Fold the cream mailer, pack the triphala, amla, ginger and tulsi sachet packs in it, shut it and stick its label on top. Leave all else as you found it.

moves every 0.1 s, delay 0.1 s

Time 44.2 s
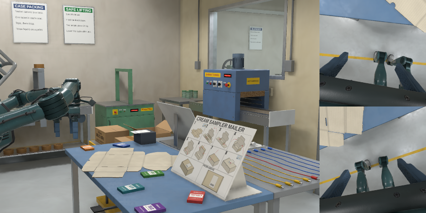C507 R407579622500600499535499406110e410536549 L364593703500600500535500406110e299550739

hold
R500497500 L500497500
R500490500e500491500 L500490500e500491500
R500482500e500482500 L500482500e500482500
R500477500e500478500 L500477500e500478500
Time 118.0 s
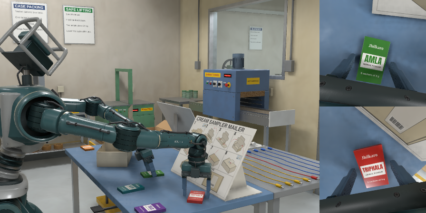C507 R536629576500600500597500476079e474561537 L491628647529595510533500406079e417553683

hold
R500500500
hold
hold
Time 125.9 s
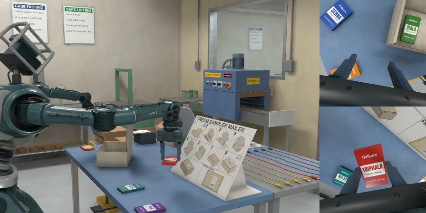C507 R510602612500600500597500476057e448550570 L406601756531595499497500400074e315540766

B496532500
B496529499
B496526499
B496522500
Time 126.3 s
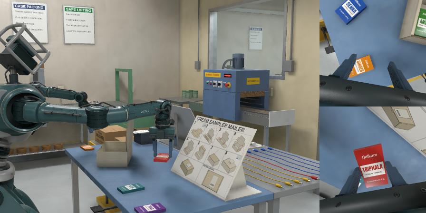C507 R502602622500600500597500476057e440550580 L398601767531595499497500400074e308540777

B497518500
B498514500
B499510500
B499506500
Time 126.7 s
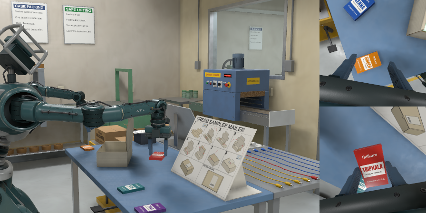C507 R498602628500600500597500476057e436550586 L394601773531595499497500400074e304540782

hold
hold
hold
hold
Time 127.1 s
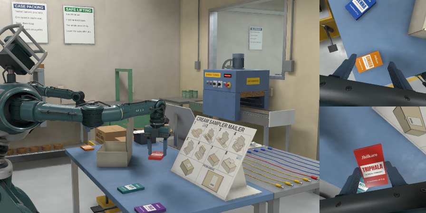C507 R498602628500600500597500476057e436550586 L394601773531595499497500400074e303540783

hold
R479500505500512500500 L498504501502513503500
R457500511500525500500 L496508501504525507503
R446500512500531500500 L494510501505531508500
R443500514500533500500 L494511501506533509500
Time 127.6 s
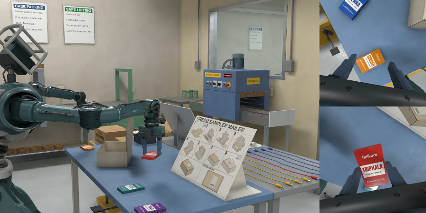C507 R486602631500600500588500453057e433552576 L393603773524597496473503404077e307540783

R441500515500534500500 L494511502506533509500
R441500514500534500500e491500484 L494511502506534509503e517496498
R440500514500534501500e493498486 L493510502506533509500
R440500515501534501500 L494509501506532508500
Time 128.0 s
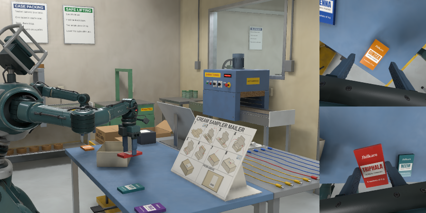C507 R460602636501600500554499416057e429552568 L390608774507600497428503430080e314539783

R442501520501533501500 L496507501504521506500
R446501526500532501500 L499503501502508502500
R462501540500525501500
R481501554500516500500 L500500500
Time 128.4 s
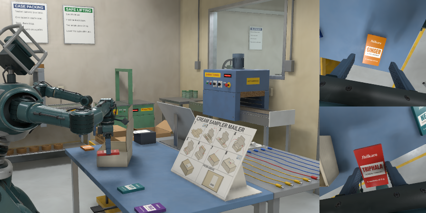C507 R436602646501600500508500400057e432554574 L389611774500600500413500451080e316539782

R497502561500508501500
R507502562e514499561
R512502562
R513501562501500499500
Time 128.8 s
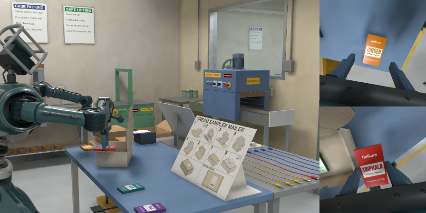C507 R435603672499600499497499400057e438555601 L389611774500600500413500451080e316539782

R512501560
R511501555
R507501536
R503501513
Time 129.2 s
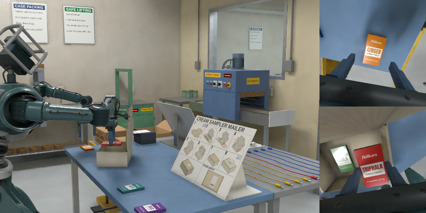C507 R439603697500600499497499400057e435554624 L389611774500600500413500451080e316539782

hold
hold
hold
R500500501
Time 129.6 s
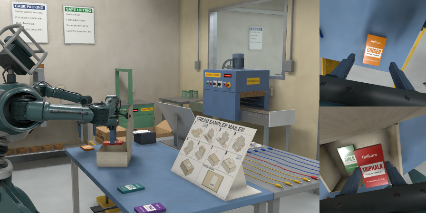C507 R439604698500600500497500400057e435555624 L389611774500600500413500451080e316539782

R500506500 L499505500
R500520500 L497516500
R501535500 L496526501
R501544500e497518501 L497530501
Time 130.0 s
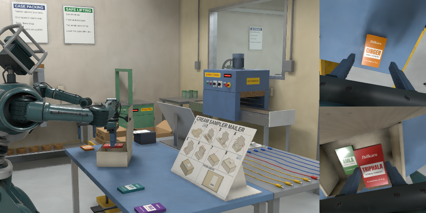C507 R439612698500600500497500400057e434559623 L388617774500600500413500451080e316542783

R500543500 L499528500
R500534500 L500524500
R500523500 L500519500
R500510500 L500510500
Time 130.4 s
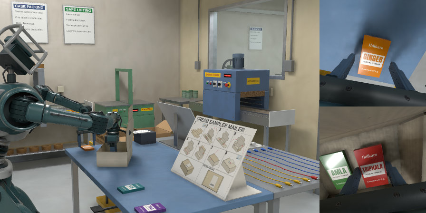C507 R439627698500600500497500400057e433566624 L387628775500600500413500451080e318546782

hold
hold
R500500500500500500517 L499499500500499500474
Le500497500
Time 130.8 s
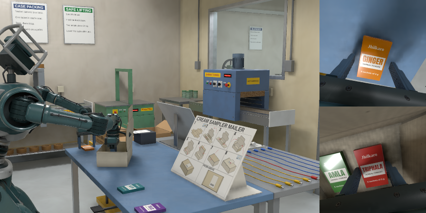C507 R439628698500600500497500400057e433566624 L387629775500600500413500450075e318546782

L500500500
hold
hold
hold
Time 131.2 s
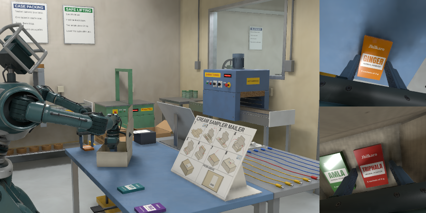C507 R439628698500600500497500400074e433566624 L387628775500600500413500450057e318545782

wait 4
R501500500
hold
hold
R500480500 L500482500
R500459500 L500462500
R500447499 L501450500
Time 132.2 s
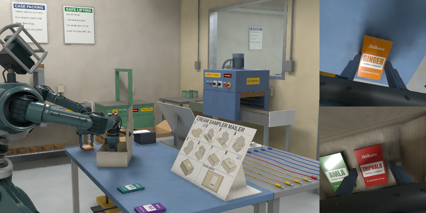C507 R439622698500600500497500400074e434562623 L387623775500600500414500450057e316543783

R498449494 L502450498500499500500e495482499
R495462475e508480476 L513460487500493500500
R492479454500500501503 L525473473500486501500
R490492442 L534486462500481501500
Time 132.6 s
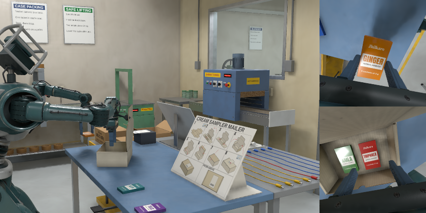C507 R438603691501600500497500400074e437554613 L391604771501600500418501443057e320536781

R488499439 L539497458500478500500
R488501438499500500500 L540502457500477500500e549494482
R489501438499500500503 L540502457500477500500e548494478
R492502437499499501500 L541501456500477499500e548497474
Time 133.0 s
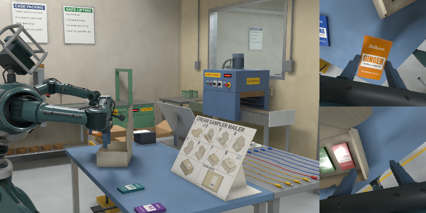C507 R434601664501600501497501400080e436555586 L409602753499600501441500420057e342533774

R497502437499498501500 L540501456500476499500e546500471
R507501438499497501500 L540501457500476500500e545501466
R517501440499495501500 L540501457500477500500e541502463
R525501442500494501500 L540501457500478499500e538503460
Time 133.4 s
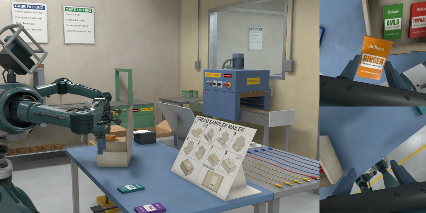C507 R435602637500600500501500400080e424552560 L427603734499600500473500404057e362534760

R530501444500493501500 L537501460500479499500
R532501446499492500500 L522501476500487499500
R532500447499492500500 L507501493
R532499447500493500500
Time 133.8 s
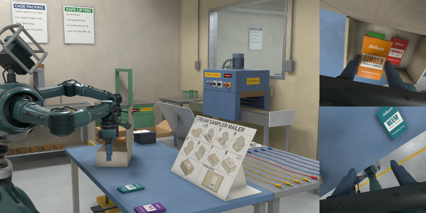C507 R449602613500600500513500401080e412550546 L440603720499600500497500400057e372535748

R532500446500493500500 L500500501
R532501446499492500500
R532500446499492499500
R533500447500492499500
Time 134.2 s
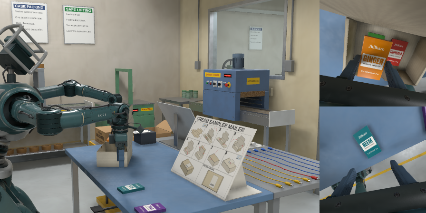C507 R464602589499600500524500403080e406548541 L440603720500600500497500400057e372535749

R533500447500492500500
R533500447499492500500
R533501448499493499500
R532503449500493499500e516502512
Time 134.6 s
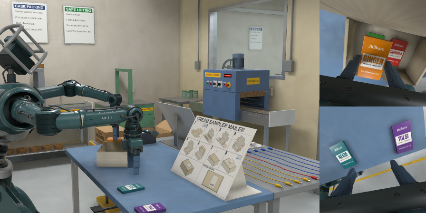C507 R480602566500600500535500406080e409549543 L440603720500600500497500400057e372535749

R530506452500493500500e521502518
R522517467499495500500e518503517
R512528484499497499500e512507511
R505521494
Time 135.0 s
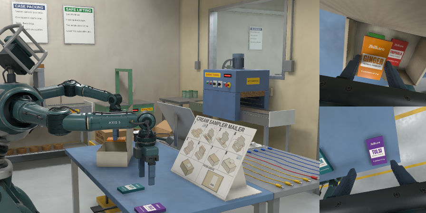C507 R491607548499600501543501410080e416551550 L440603720500600500497500400057e372535749

hold
R500501501499500500500
hold
R501501501 L500501500
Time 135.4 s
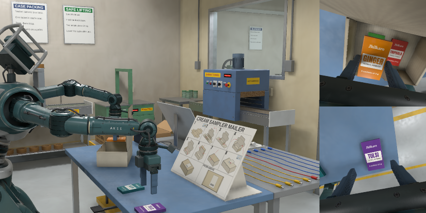C507 R491611547500600500543500410080e417551550 L440603720500600500497500400057e372535749

R503511500 L500512500
R504523500500501500500 L500526500
R504529500 L500537500
R503529500500501500500 L500540500
